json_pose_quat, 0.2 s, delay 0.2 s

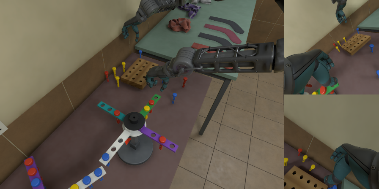R 282 -210 248, 0 0 -100, 57 -82 0, 60, tips 15 9 124, 21 84 125, 4 84 125, -12 85 122. L 347 206 244, 0 -1 -100, -44 90 0, 36, tips 15 -21 124, 24 -72 125, 6 -72 125, -10 -40 65. Base. Camera 669 667 797, -32 -59 -74, -89 46 2
{"right": {"position": [0.282, -0.210, 0.248], "rotation": [0.002, -0.954, -0.299, 0.000], "gripper": 0.060, "thumb": [0.015, 0.009, 0.124], "index": [0.021, 0.084, 0.125], "middle": [0.004, 0.084, 0.125], "ring": [-0.012, 0.085, 0.122]}, "left": {"position": [0.347, 0.206, 0.244], "rotation": [0.001, 0.226, -0.974, 0.002], "gripper": 0.036, "thumb": [0.015, -0.021, 0.124], "index": [0.024, -0.072, 0.125], "middle": [0.006, -0.072, 0.125], "ring": [-0.010, -0.040, 0.065]}, "base": [0.000, 0.000, 0.000]}

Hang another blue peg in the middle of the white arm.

{"right": {"middle": [0.004, 0.085, 0.125], "ring": [-0.013, 0.085, 0.122]}, "left": {"position": [0.284, 0.142, 0.218], "rotation": [0.000, 0.076, -0.997, 0.003]}}
